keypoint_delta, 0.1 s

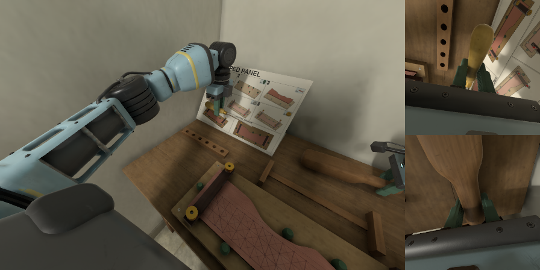R 571 406 216, 12 99 8, 54 -13 83, 33. L 69 300 495, 3 100 -3, 63 0 77, 19. Base. Head 29 41. Camera 1231, 0 66 75, 100 0 0

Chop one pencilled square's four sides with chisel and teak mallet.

R482491485546489553508492498 L500500500487499485512499515 E500500
